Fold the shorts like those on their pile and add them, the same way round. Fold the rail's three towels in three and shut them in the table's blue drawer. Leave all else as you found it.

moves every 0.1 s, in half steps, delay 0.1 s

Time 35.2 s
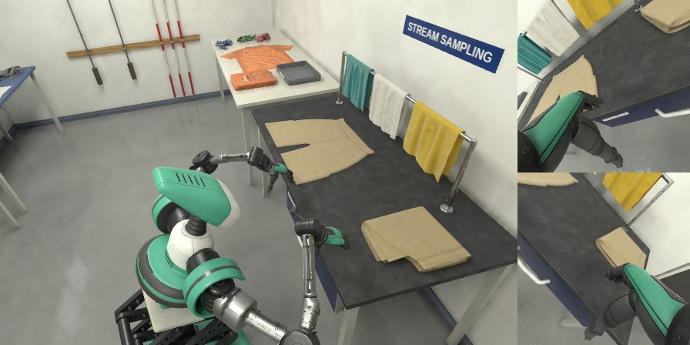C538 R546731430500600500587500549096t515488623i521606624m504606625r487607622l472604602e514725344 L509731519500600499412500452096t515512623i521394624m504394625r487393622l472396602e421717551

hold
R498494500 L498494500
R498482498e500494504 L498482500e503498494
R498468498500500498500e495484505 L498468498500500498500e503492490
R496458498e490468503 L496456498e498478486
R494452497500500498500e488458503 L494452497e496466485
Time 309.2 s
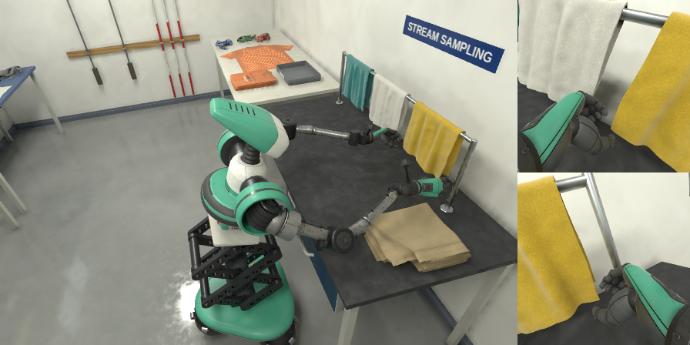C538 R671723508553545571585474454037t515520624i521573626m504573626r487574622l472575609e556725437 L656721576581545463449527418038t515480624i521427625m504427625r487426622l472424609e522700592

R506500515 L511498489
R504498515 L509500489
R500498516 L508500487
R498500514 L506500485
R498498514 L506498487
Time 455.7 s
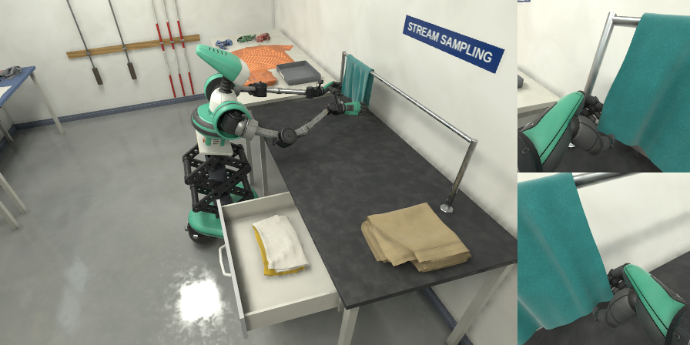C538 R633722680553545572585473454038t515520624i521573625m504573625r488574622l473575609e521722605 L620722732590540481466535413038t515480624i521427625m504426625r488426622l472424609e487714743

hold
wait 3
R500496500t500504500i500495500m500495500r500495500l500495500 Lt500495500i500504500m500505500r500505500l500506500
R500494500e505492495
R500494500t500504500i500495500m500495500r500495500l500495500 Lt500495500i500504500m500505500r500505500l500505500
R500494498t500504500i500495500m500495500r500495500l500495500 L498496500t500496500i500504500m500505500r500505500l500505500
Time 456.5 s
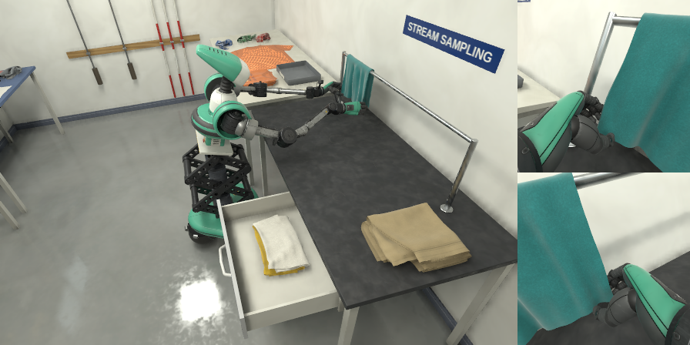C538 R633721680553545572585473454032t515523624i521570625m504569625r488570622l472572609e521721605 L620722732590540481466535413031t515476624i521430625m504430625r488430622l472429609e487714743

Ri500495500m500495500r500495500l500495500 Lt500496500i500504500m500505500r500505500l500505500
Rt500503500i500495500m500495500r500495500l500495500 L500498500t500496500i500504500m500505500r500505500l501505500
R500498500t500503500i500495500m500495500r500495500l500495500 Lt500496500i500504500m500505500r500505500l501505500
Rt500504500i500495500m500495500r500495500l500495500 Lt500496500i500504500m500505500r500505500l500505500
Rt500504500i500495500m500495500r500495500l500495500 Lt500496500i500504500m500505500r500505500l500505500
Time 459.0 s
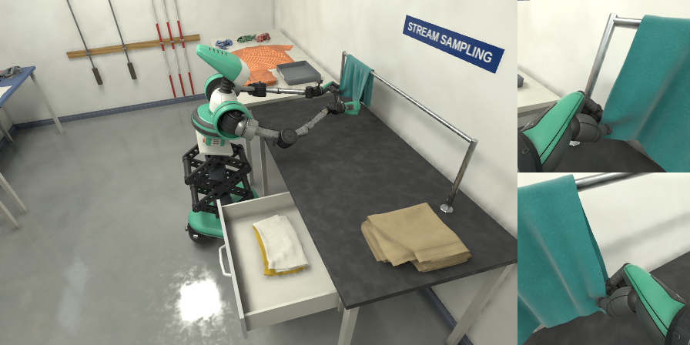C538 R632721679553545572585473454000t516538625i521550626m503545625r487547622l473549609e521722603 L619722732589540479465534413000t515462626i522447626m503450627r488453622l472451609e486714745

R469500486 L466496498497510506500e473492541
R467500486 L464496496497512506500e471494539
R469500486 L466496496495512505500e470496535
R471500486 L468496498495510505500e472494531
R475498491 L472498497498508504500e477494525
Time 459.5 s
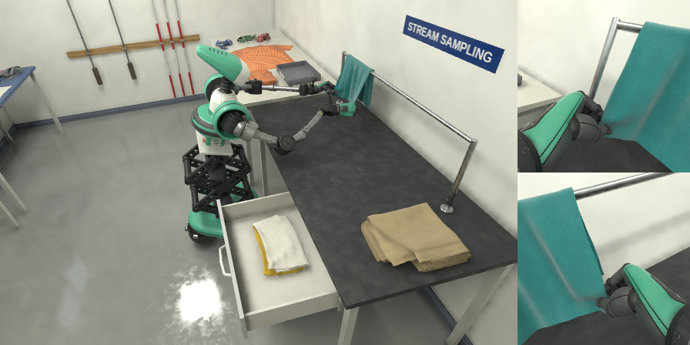C538 R624721676553545572585473454000t516538625i521550626m503545625r487547622l473549609e518727595 L610721731585543470455529415000t515463626i522447626m503450627r488454622l472451609e479713755

R479500491 L478500497498508504500
L488500499t506453473
R496500498
hold
hold
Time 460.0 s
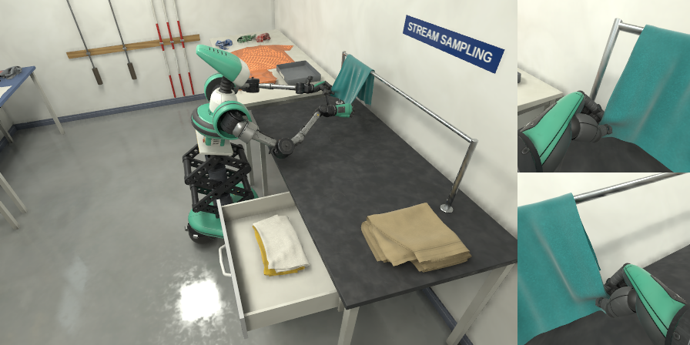C538 R620721674553545572585473454000t516538625i521550626m503545625r487547622l473549609e516729591 L605721730582545465450526417000t515463626i522448626m503451627r488454622l472451609e475712759

hold
hold
hold
hold
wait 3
B497500500
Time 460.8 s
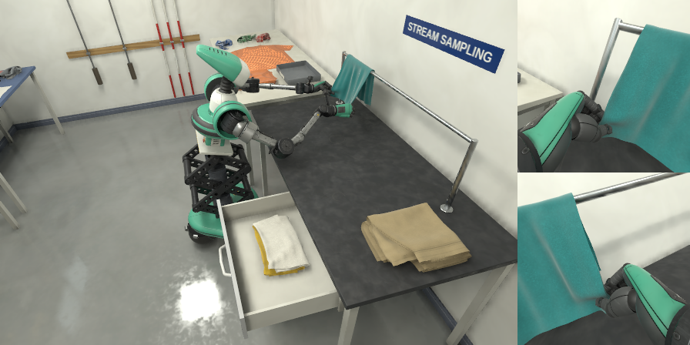C538 R620721674553545572585473454000t516538625i521550626m503545625r487547622l473549609e516729591 L605721730582545465450526417000t515463626i522447626m503451627r488454622l472451609e475712759

B489500500
B477500500
B464500500
B453500500
R492494497500500500500 B444499500
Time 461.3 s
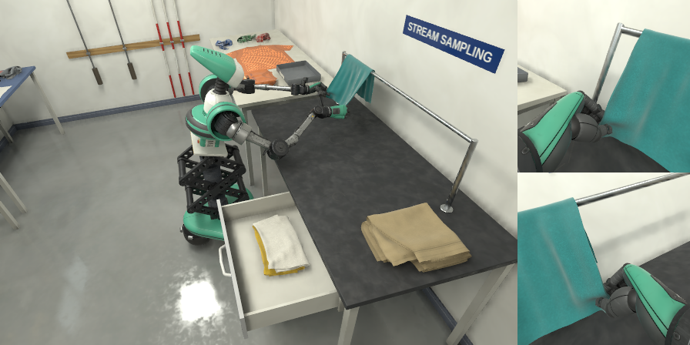C538 R610721671553545572585473454000t516538625i521550626m503545625r487547622l473549609e508729589 L595721728582545465450526417000t515463626i522447626m503451627r488454622l472451609e466712757

L496496500 B438499500
B435500500
B433500500
B434499500
R498498500 B438499500
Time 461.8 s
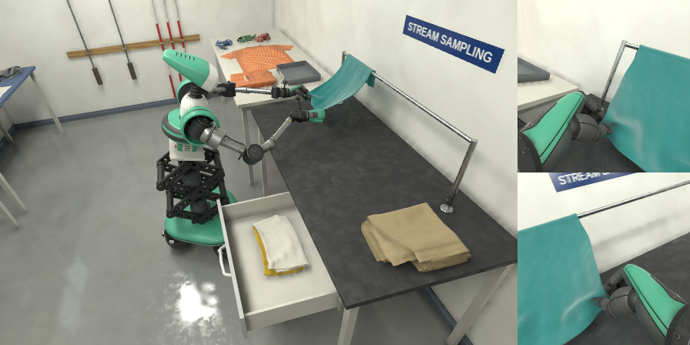C538 R577721663553545572585474454000t516538625i521550626m503545625r487547622l473549609e477729581 L563721719582545465450526417000t515463626i522448626m503451627r488454622l472451609e435712749

B445500500
B453500500
B464500500
R504502502 B476500500
hold
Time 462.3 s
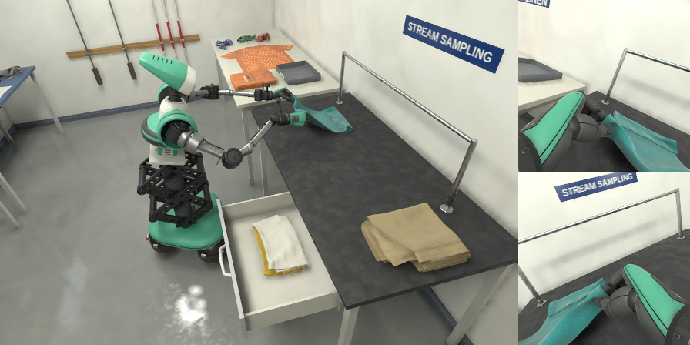C538 R553720657553545572585473454000t516538625i521550626m503545625r487547622l473549609e451729574 L538720713583544465451527417000t515463626i522447626m503451627r488454622l472451609e409712742

hold
hold
hold
hold
hold
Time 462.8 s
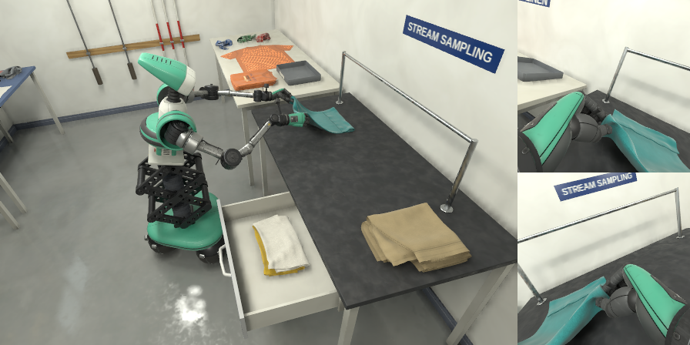C538 R552721657553545572585474454000t516538625i521550626m503545625r487547622l473549609e449729574 L538721713582545465450526417000t515463626i522447626m503451627r488454622l472451609e407712742

hold
hold
hold
R498496500
hold
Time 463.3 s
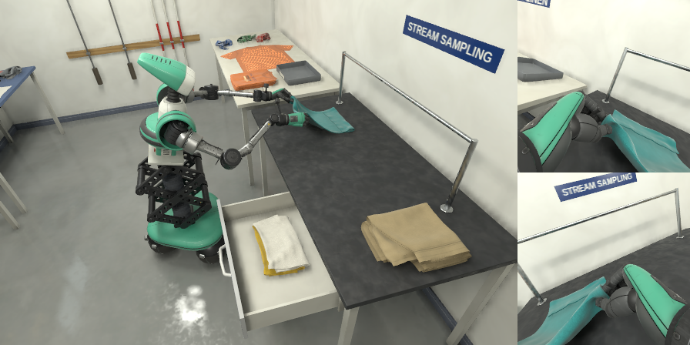C538 R552721657553545572585474454000t516538625i521550626m503545625r487547622l473549609e449729574 L538721713582545465450526417000t515463626i522447626m503451627r488454622l472451609e407712742

hold
R498500500 L498498500
R492500497500500504500 L492500497500500504500
R485502494497500510500 L483500494497500510500
R477502491496500514500 L477502493496500514500
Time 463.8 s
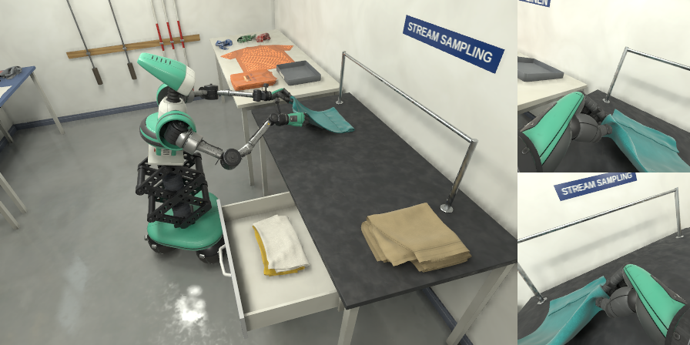C538 R551721656552546572585475454000t516538625i521550626m503545625r487547622l473549609e449729573 L537721713582546465450525417000t515463626i522448626m503451627r488454622l472451609e407712742

R473502493496500516500 L473502493496500516500
R471506490496500518500 L471506492496500518500
R469506490494500519500 L471508490494502519500
R469508490493498521500 L469510490493502521500
R469508490493498521500 L467508488493500523500
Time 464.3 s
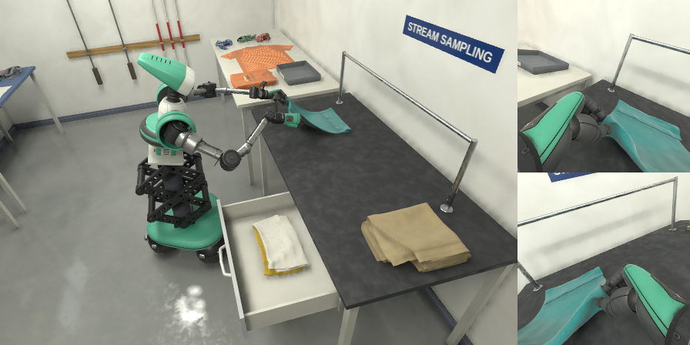C538 R544723654544557569588487455000t516538625i521550626m503545625r487547622l473549609e448728570 L529723710574556462447514416000t515463626i522448626m503451627r488454622l472451609e404709745

R467512490493500523500 L467510488495500524500e495480509
R467512490493500525500e503488488 L469512490495500526500
R469514488493500527500 L471516492493500527500
R473518489492500529500 L471518490490500529500
R475522491492498531500 L473522491490502533500
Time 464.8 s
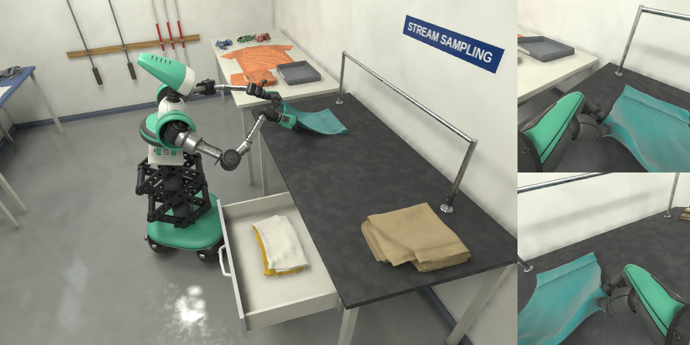C538 R535727651530569566589504455000t515538625i521550626m503545625r487547622l473549609e449726567 L520727708560569459446497416000t515463626i522448626m503451627r488454622l472451609e403705747

R475526491490498533500 L477524491490502535500
R477528489490500535500 L479528493492500535500
R477528491490500535500 L477530493492500533500
R477528493490500535500 L477528493492500533500
R475526493490500533500 L477526493490500533500
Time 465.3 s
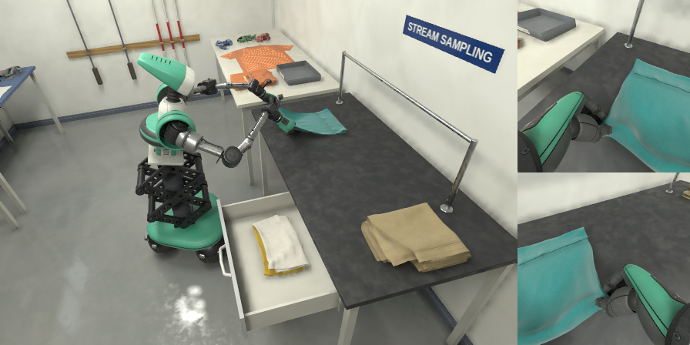C538 R528735648507580560585527455000t515538624i521551626m503545625r487547622l473549609e451723570 L513735705537580453450474417000t515463626i522448626m503451627r488454622l472451609e406704745

R473520491492500529500 L475522491490500529500e513490492
R471518490493500525500 L471518490493500525500
R469516490494500519500e500496496 L467514492496500520500i497524488
R467512492496498514500 L467512492496500516500
R467510490497500512500 L467510492497500512500
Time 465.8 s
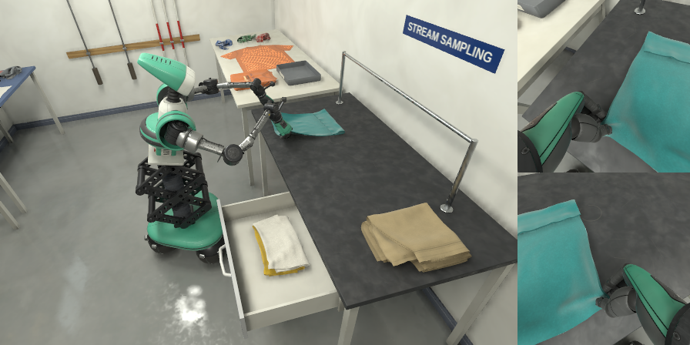C538 R520740646489583555577542452000t515538624i521551626m503545625r487547622l473549609e452722573 L505740703518583447458458419000t515463626i521448626m503451627r488454622l472451609e408703743

R467510490497500512500 L467510490497500512500
R469508492497500512500 L469508490497500512500
R471508492497500510500 L471508492497500510500
R475504493499500508500 L475504493497502508500
R479504493499498508500 L477504493499502508500
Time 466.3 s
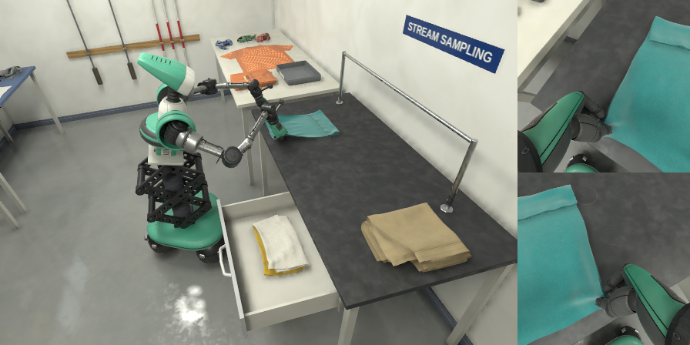C538 R511743643481583552573548451000t515538624i521551626m503545625r487547622l473549609e451724570 L497743701511583445462452421000t515463626i521448626m503451627r488454622l472451609e406704745

R486500496
L494500497500500502500
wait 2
L500500500
hold
R500500500t505540477
Rt504535482i498479490m502494496r500503500l499503500 Lt505459478i498520490m502510493r500497500l500498500
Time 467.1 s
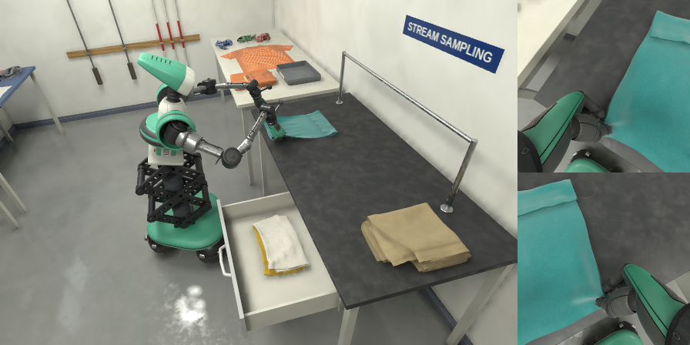C538 R509743643478583552572550451000t515538624i521551626m503545625r487547622l473549609e450724569 L494743700508583445463451421000t515463626i521447626m503451627r488454622l472451609e405704746

Rt502515493i499496497m501506499r500508500l498508501 Lt503481491i499505496m501496498r500492500l499491501
Rt500493500i500513500m500517501r499518500l498519501 Lt501505498i500488500m499485499r499482501l499480501
Rt500485500i500517500m500517501r500520500l500518500 Lt500515499i500486500m497484499r500482500l501480500
Rt500482501i500517499m502517500r500514500l501511499 Lt500518500i500484500m498485499
Rt500489501i500509500m501510500l501507499 Lt499511501i500491500m499493500r500493499l501495499
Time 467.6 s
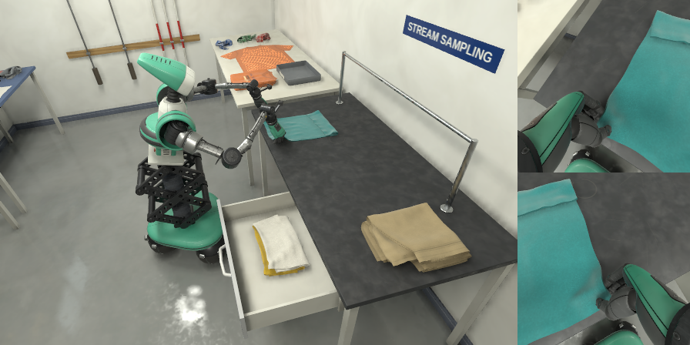C538 R509743643478583552572550451012t515534624i521562626m503560625r487563622l471565610e450724569 L494743700508583445463451421013t516466624i521438626m505437626r487437622l471433610e405704746

Rt500497500i500502500 Lt500503500i500497499r500496500
Rt500501500i500499500m500501500l501502500 Li500501500m500501500
Lt500499500
L500498502
R500498498498502500500
hold
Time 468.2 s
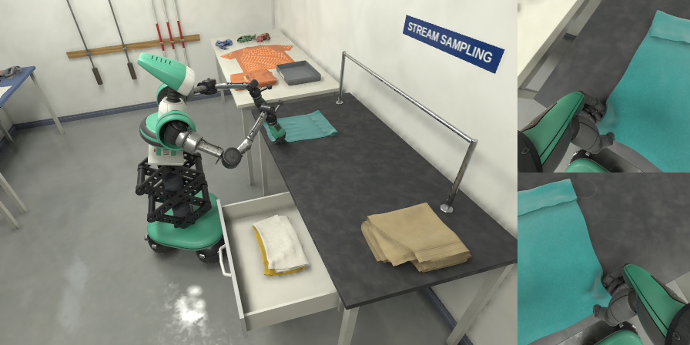C538 R509743643478583552572550451030t515524624i521569625m504570625r487569622l473572609e450724569 L494743700508583445463451421031t515476624i521431626m504431625r487430622l472428609e405704746

L498498502
R500500498
R500498496 L498498504498500500500
R501498494
R501496490 L497498510
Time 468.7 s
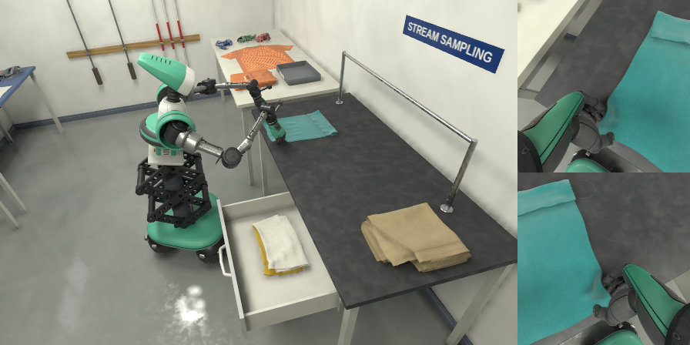C538 R509743642479583552572549450030t515524624i521569625m504570625r487569622l473571609e450724569 L494743701508583444463451421030t515476624i521431626m504431625r487430622l472428609e405704746

R502496482 L494498519
R503496472 L488496529
R504494464 L486494533
R506492466 L488492531
R505490474500496498500 L491490523502502500500
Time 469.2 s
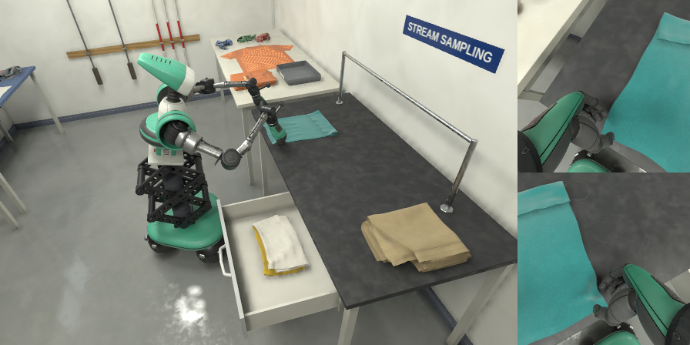C538 R510742637479583552572549450030t515524624i521569625m504570625r487569622l473571609e450724566 L492742706508582444463450421030t515476624i521431626m504431625r487430622l472428609e401704749

R504486486497488494500 L498486514506512497500
R506480497492480487500 L505478505513524492500
R509470505488474482500 L512470499518532488500
R513462508488470480500 L518462498520534488500
R517458508490470481500 L523456497520532488500e515476494
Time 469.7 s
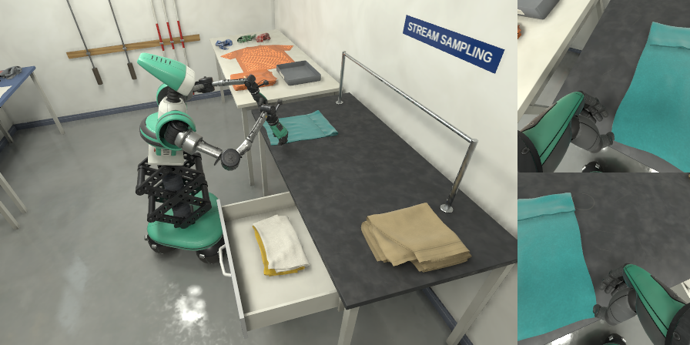C538 R512738633480587545581541458030t515524624i521569625m504570625r487569622l473571609e450722563 L492738710505586450450459424030t515476624i521431626m504431625r487430622l472428609e400702750

R519456508490470483500 L525456497520532488500e515474494
R519456510490470483500 L525456497518532488500
R519460510490472481500 L525460497517532490500
R517466512490472481500 L523466495517530490500
R515470512490474483500e506476501 L523470493515530490500
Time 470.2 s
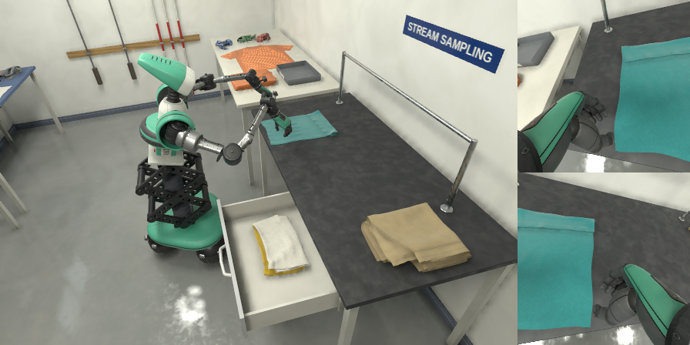C538 R517727635484594531595523479030t515524624i521569625m504570625r487569622l473571609e453715565 L499727710501593464425477438030t515476624i521431626m504431625r487430622l472428609e404696748

R514472514492476485500 L523472491515528490500
R512474516492476485500 L522474489515526490500
R510478517492476485500 L522478487513526490500
R512478520494478485500 L522478485513524492500
R512480520494480487500 L522480485513522492500
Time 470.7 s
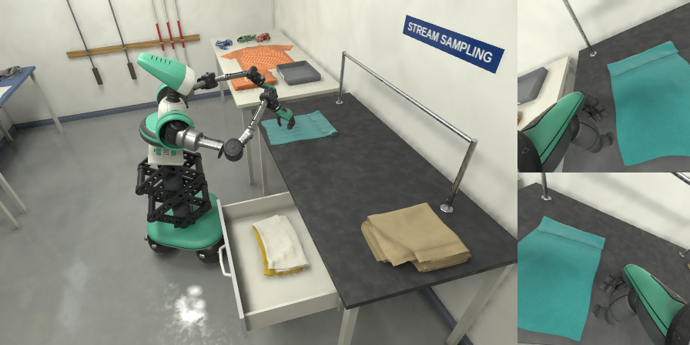C538 R521721639492598520600508501030t515524624i521569625m504570625r487569622l473571609e455710567 L505721707502597477410492457030t515476624i521431626m504431625r487430622l472428609e407694745

R510482519494482487500 L520482484511522491500
R508484517493484489500 L518484486511520493500
R506486517495484489500 L518486486509518493500
R506488517495484491500 L516488488509516493500
R506488515497486492500 L513488490509514493500
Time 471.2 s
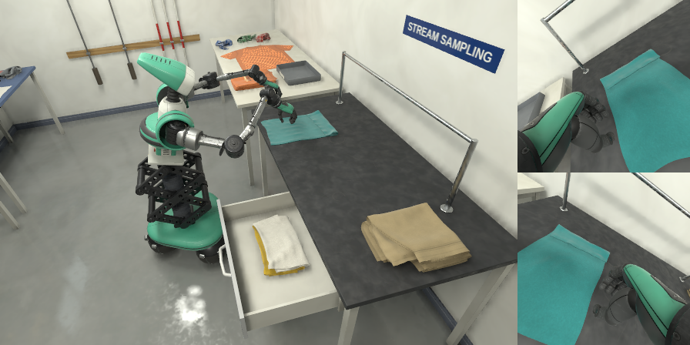C538 R524716643500599513599498517030t515524624i521569625m504570625r487569622l473571609e456707569 L510716704505599487403501474030t515476624i521431626m504431625r487430622l472428609e410692742

R503492510497492494500 L509492493506510497500
L505496495
hold
hold
R502500500t500499500m500501500r500501500l500501500 L500502502m500499500
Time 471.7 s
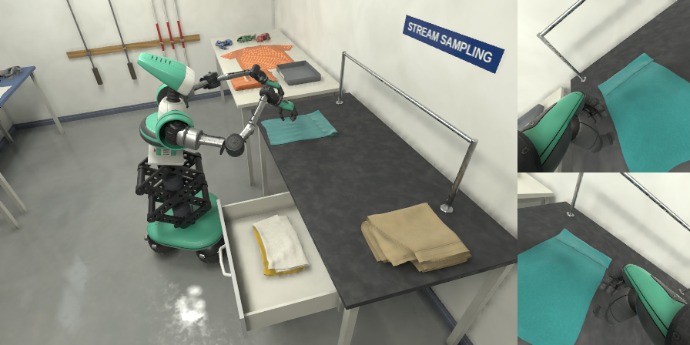C538 R525715645503599511597494524030t515524624i521569625m504570625r487569622l473571609e457707571 L513715702507599491402505481030t515476624i521431626m504431625r487430622l472428609e412692741

R508510503t500494500i500506500m500506500r500507500l500507500 L508510503t500506500i500494500m500494500r500494500l500494500
R515520508t500493500i500507500m500507500 L518522504t500507500i500493500m500493500r500493500l500493500
R523532511500500502500 L528532503500502500500
R527536511 L532536504500502502500
R527540511502500502500 L532540504
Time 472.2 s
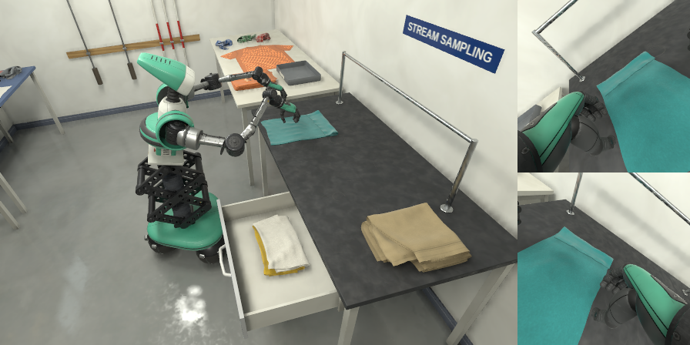C538 R529720647502599511597495524043t515518624i521576625m504576625r487576622l473578609e457707573 L517720703506599491402505482043t515482624i521424626m504424625r487423622l472422609e413693739

R527542511502500502500 L530544504
R525546511500500502500 L528546505500502500500e514510484
R523548511500502502500 L526546503
R519548508500502502500 L522546505500502502500
R513546506 L518548502
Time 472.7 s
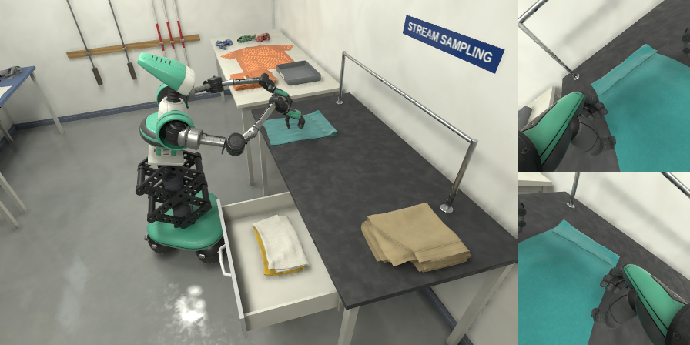C538 R536732650500599511597498523044t515517624i521576625m504577625r487576622l473578609e457710578 L524732704505599490401503483044t515483624i521424626m504424625r487423622l472421609e417696734

R509544505 L514544502
R507542505500500500500 L510540501
R505538505 L506538503
R504534502e498506500 L506534503
R502528502 L502528500
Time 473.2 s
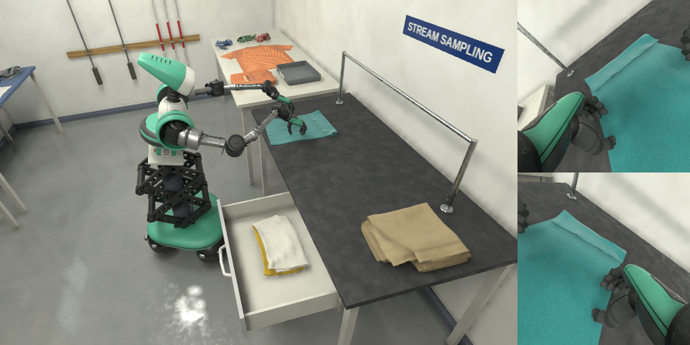C538 R538743651499599511597498523044t515517624i521576625m504577625r487576622l473578609e456714580 L527743705504599490401502484044t515483624i521424626m504424625r487423622l472421609e419701731

R502522500 L502520498
R500512500 L500512498
L500504500
hold
hold
R500500500
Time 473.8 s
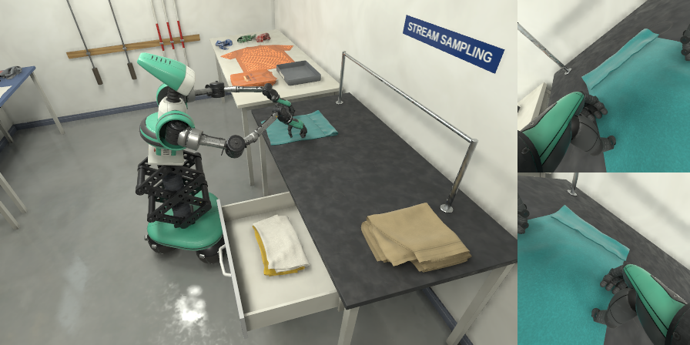C538 R538747651499599511597498523044t515517624i521576625m504577625r487576622l473578609e456715580 L528747705504599490401502484044t515483624i521424626m504424625r487423622l472421609e420703730

R500502500 L498502500
R498506502 L500504500
R498506502 L500506498
R500506500 L500506498
R500506500 L498506498
R500506500 L500506500
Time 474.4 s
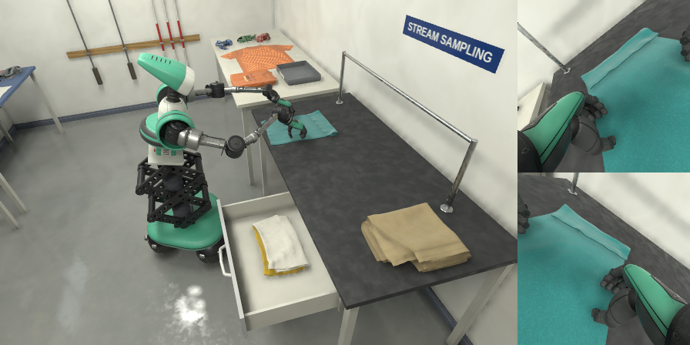C538 R538748652499599511597498523044t515517624i521576625m504577625r487576622l473578609e455715580 L528748704504599490401502484044t515483624i521424626m504424625r487423622l472421609e420704730

R500506502 L500506500
R500508502 L500506500
L500506500
R500508500m500500501 L500508500
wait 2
Rt500505500i500495500m500495500r500495500l500496500 Lt500495500i500506500m500505500r500505500l500505500
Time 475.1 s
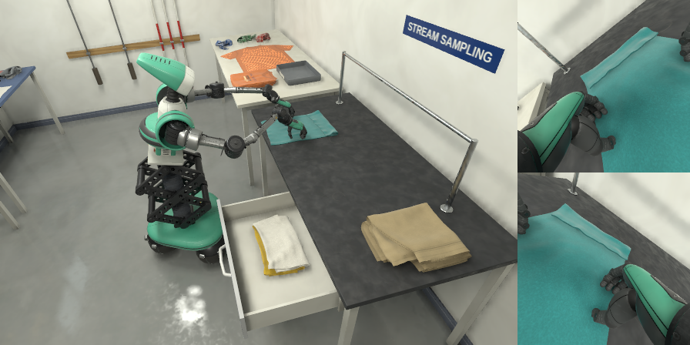C538 R538749652500599511597498523044t515517624i521576625m504576625r487576622l473578609e455716581 L528749704504599490401503484044t515482624i521424626m504423625r487423622l472421609e420704729

hold
R500510500i500495500m500495500r500495500l500496500 Li500506500m500505500r500505500l500505500
Rt500504500i500495500m500495500r500494500l500496500 Lt500495500i500506500m500505500r500506500l500505500
Rt500504500i500495500l500496500 Li500506500l500505500
Rt500504500i500495500m500496500r500494500l500495500 Lt500496500i500506500m500504500r500506500l500505500
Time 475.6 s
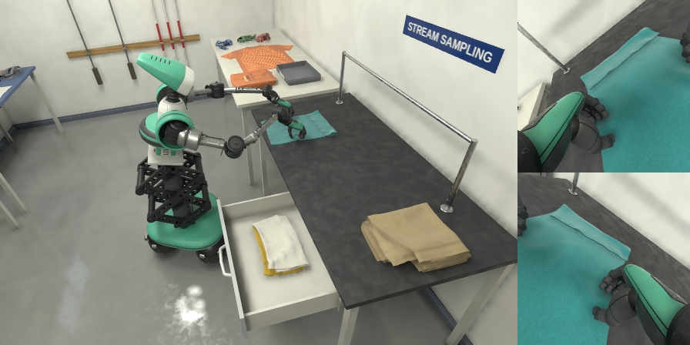C538 R538749652500599511597497523033t515521624i521569625m504569625r487569622l472572609e455716581 L528749704504599490401503484032t515478624i521432626m504430625r487431622l472429609e420704729

Rt500505500i500495500m500496501r500494500l500495500 Lt500495500i500506500m500504501r500506500l500505500
Rt500505500i500494500m500496501r500494500l500495500 Lt500495500i500507500m500504501r500506500l500505500
Rt500505500i500494500m500496501r500494500l500495500 Lt500495500i500507499m500505500r500506500l500505500
Rt500506500i500494500m500495500r500494500l500494500 Lt500495500i500507499m500505500r500506500l500505500
Rt500506500i500494500m500495500r500494499l500494500 Lt500494500i500506500m500505500r500506500l500505500
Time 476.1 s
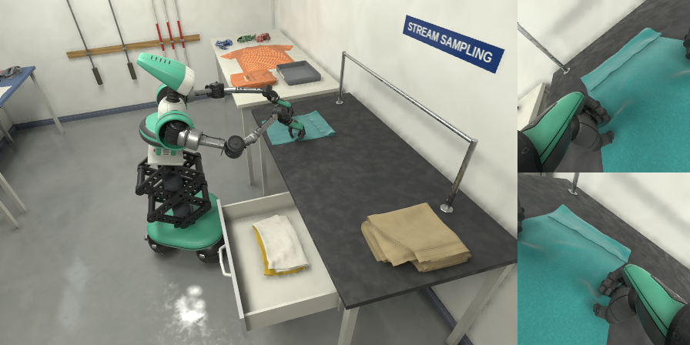C538 R538749652500599511597497523020t515526625i521561626m504563625r487561622l472564609e455716581 L528749704504599490401503484019t515473625i521442625m504437625r487439622l472437609e420704729

R500508500t500506500i500494500m500495501r500493499l500494500 Lt500494500i500505500m500505500r500506500l500506500
Rt499506500i500493500m500496501r500494500l500494500 Lt500494500i500506500m500505500r500506499l500506500
R500510500t499507499i500493499m500495500r501495500l500494500 Lt500493499i500506499m500505500r500506499l501506500
Rt500508499i500492498m500495500r501494500l500494500 Lt500493499i500507498m500505500r500506500l501506500
Rt500503499i500492498m500495500r500494500l500494500 Lt500497499m500505500r500505500l500506500
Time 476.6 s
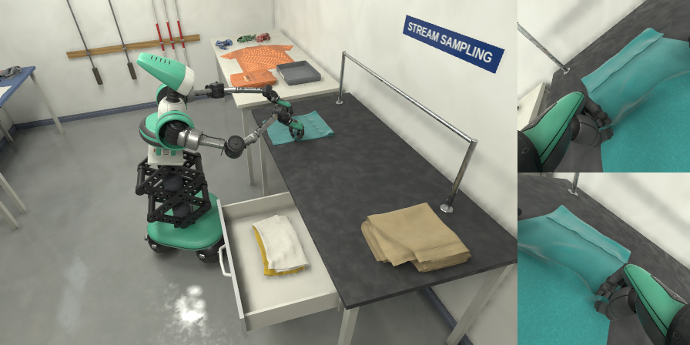C538 R538749652500599511597497523008t515532625i521555626m504555625r487552622l472555610e455716581 L528749704504599490401503484007t515468625i521449626m504445625r487449621l472446609e420704729

Ri500495499m500495500l501495500 Lm500505500
Rt500506499m500499500 Lm500506500
R500510498t502522494i498489496m500497498 L500510500m500506499
Rt504537484i498481491m500493495 Lt501481494i499508497m500504497
Rt506544476i497476488m501489494 Lt503466486i498515493m501507495
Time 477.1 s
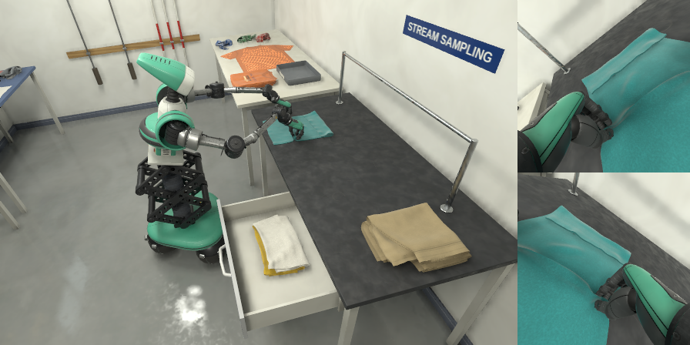C538 R538749652500599511597498523003t515534625i521551626m504552625r487547622l473549610e455716581 L528749704505599490401503484004t516469625i522451625m504450626r487453622l472451609e420704729

Rt506543476 Lt505456477i497522489m501510494
Rt506542477i499476488 L500508502
Lt506458477i499524488
R500510500m499488494 Lt506458477i498525487m503509495
Lm503510495
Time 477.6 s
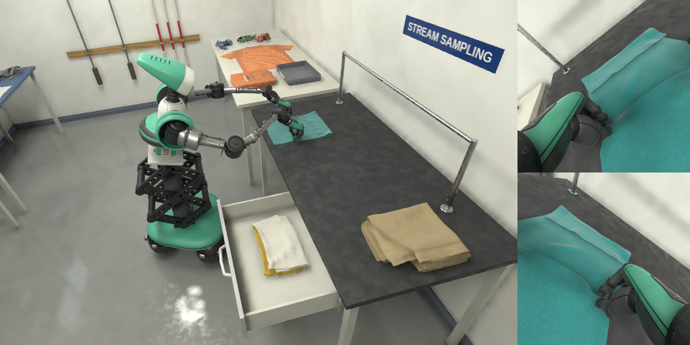C538 R538749652500599511597498523001t516536624i521551626m506553625r487547622l473549610e455716581 L528749704504599490401503484000t515465624i521450626m502452624r487453621l472451609e420704729

L502510502t505458477i497525487
Lt505458477
R502512498
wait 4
R502510500
hold
hold
hold
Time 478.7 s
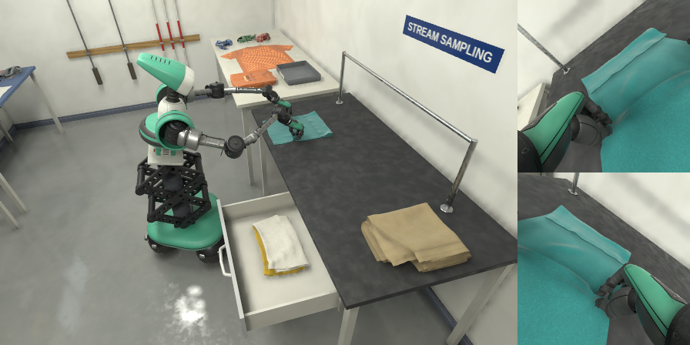C538 R538749652500599511597497523001t516536625i521551626m507553625r487547622l473549610e455716581 L528749704505599490401503484000t516464624i522450626m504452624r487453621l472451609e420704729

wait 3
R500502498 L500500502
R500492498 L498490502
R500480498 L498480502
R498468500 L496468500t505458477
R496460500 L494462499
R496460498 L494460499
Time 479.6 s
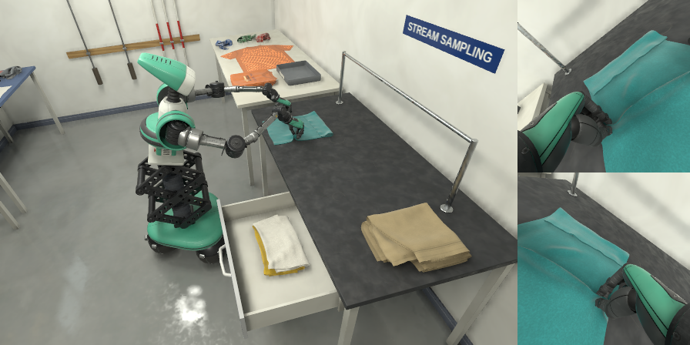C538 R538746652499599511597498523001t516536625i521551626m507553625r487547622l473549610e456715580 L528745704504599490401502484000t516464624i522449626m504452625r487453621l472451609e419703730

R498460498 L496460500
R498460498 L498460500
R498462500 L496464500
R498466500 L496466500
R498470500 L496470500500500502500
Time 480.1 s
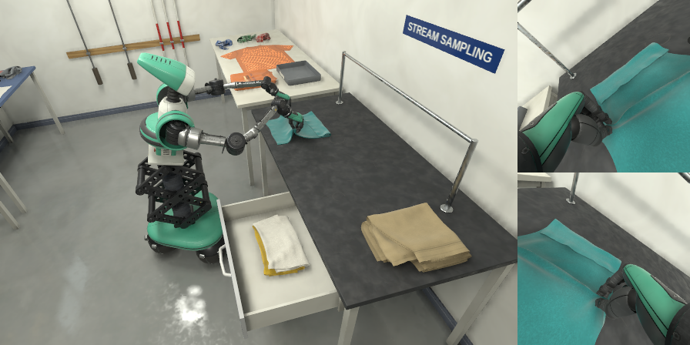C538 R538735651500599511597498523001t516536624i521551626m507553625r487547622l473549610e457711581 L526735704504599490401502484000t516464624i522449626m504452625r487453621l472451609e419699731

R498478500 L496476500
R498488500 L498486500
hold
R500498498
hold
